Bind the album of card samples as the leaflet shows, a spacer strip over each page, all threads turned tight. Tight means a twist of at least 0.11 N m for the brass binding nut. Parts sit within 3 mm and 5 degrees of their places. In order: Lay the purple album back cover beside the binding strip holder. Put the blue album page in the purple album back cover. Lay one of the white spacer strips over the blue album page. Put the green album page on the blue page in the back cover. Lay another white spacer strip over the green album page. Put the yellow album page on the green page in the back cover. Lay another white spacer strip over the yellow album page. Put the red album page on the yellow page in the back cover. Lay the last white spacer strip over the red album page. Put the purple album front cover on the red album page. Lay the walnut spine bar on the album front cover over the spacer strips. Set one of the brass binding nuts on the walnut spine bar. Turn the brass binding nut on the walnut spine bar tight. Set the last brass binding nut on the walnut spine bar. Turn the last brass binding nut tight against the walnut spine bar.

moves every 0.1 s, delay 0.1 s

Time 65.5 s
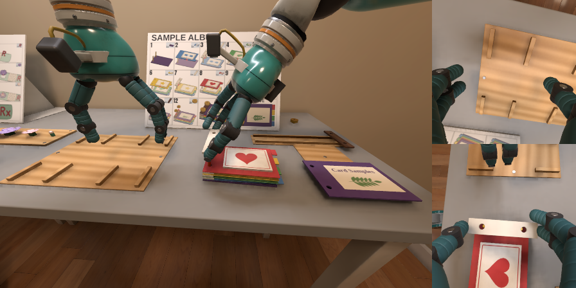C530 R501531306446584505500494600081t500446646i512539646m488549646e604474279 L463530303501600500402501483100t500559645i512442647m488443647e399477268 E497530

L455500500500446501500
L455500501500445500500
R500500500 L455500501500446500500e476491475
L455500501500446501500
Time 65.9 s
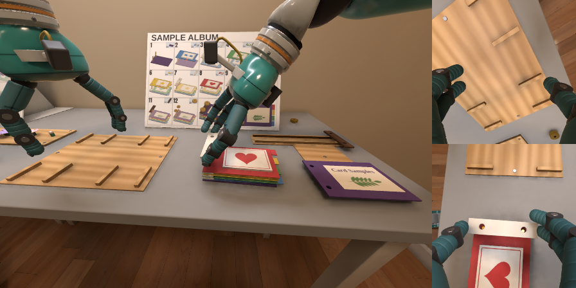C529 R498531312446584506500493600081t500446646i512539646m488549646e600474285 L437529309501600500455500411100t500559645i512442647m488443647e380473260 E497530

L456500501500446501500
L456501501500446500500
L456502501501446500500
L456505500500446501500
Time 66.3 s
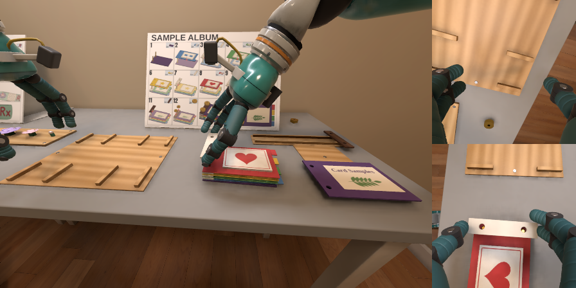C529 R498531312446584506500494600081t500446646i512539646m488549646e600474285 L417529310501600500535500406100t500559645i512442647m488443647e372471249 E497530

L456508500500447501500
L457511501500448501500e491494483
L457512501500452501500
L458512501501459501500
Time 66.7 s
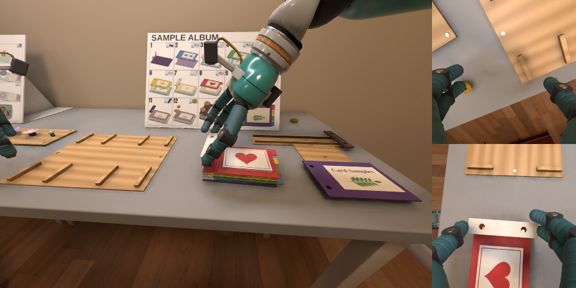C529 R498531312446584506500493600081t500446646i512539646m488549646e600474285 L398533310500600499591500459100t500559645i512442647m488443647e368469242 E497530

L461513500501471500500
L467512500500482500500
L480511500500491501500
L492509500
